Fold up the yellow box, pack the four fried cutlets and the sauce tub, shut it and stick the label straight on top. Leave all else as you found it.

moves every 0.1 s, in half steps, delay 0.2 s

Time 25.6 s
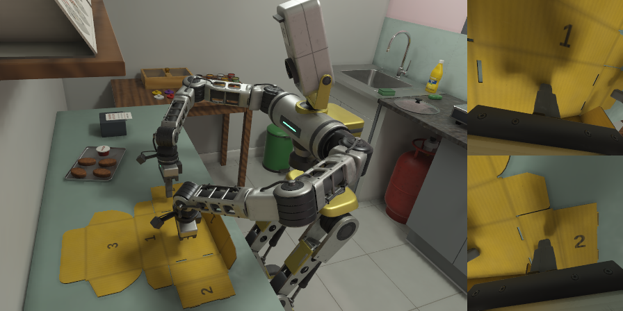C530 R458680485504599490463510592006e468608560 L475685444487594533466465587000e543611396

R423502464
R444514473
R464526481
R482534489
R492534494e502510487
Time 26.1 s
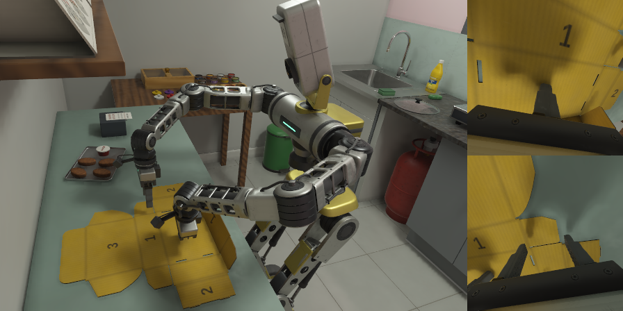C530 R441680477503600492463509593071e469612546 L475685444486594533467465587000e543610395

R501524492
R504512486
R505512482
R507510478
R507504481496498498500 L504528502
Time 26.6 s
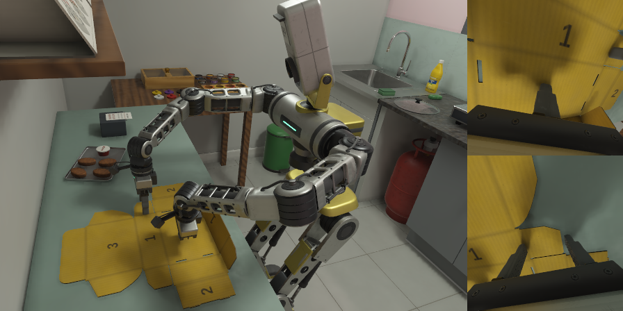C530 R439685475502600493464507593072e469614541 L475685444486594532467465587000e543610396

R504498486
R505488485492498497500
R505476485488498495500
R508460479483500493500
R510450472479500492500
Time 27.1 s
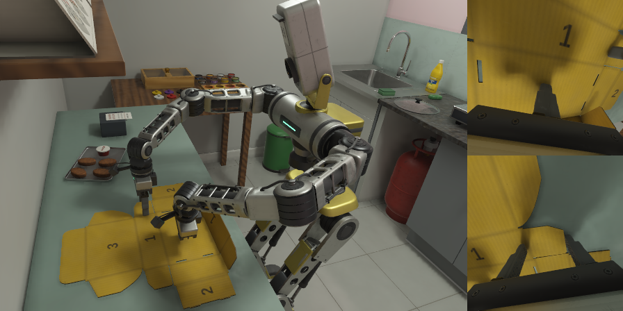C530 R439684474502600493463507593073e469614540 L475685444486594532466465587000e543610396

R516448461476498491500
R517454458475500490500
R504472483477508486500
R488498519478516485500e497510551
R476544542482518486500e498528555
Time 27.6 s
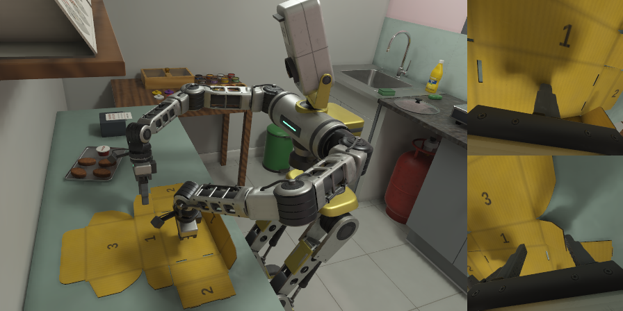C530 R441671469508597478464523590072e469610545 L475685444486594532466465587000e543610396

R476576542488514489500
R491564514493508493500
R502524485
R506492476
R504478480
